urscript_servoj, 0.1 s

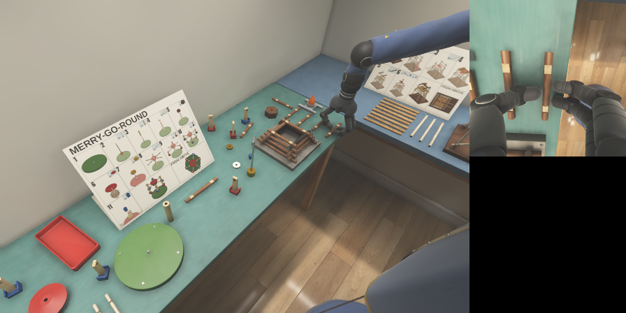R joints 109 34 -125 103 -63 10 -49, 768 -214 10, 0 0 -100, -90 -43 0, 17, tips 0 -23 159, 15 17 160, -15 17 161. Torso joints 568. Base. Camera 81 534 783, 64 -25 -72, -35 -94 1
servoj([1.9101, 0.5962, -2.1851, 1.8029, -1.1022, 0.1734, -0.8582])
rq_move(226)
set_thumb([0.000, -0.023, 0.159])
set_index([0.015, 0.017, 0.160])
set_middle([-0.015, 0.017, 0.161])
set_torso([0.568])
set_base([0.000, 0.000, 0.0000])

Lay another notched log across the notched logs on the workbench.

servoj([1.9376, 0.6029, -2.1720, 1.8124, -1.1260, 0.1958, -0.8570])
rq_move(202)
set_thumb([0.000, -0.028, 0.159])
set_index([0.015, 0.026, 0.160])
set_middle([-0.015, 0.026, 0.160])
set_base([0.000, 0.000, -0.0003])
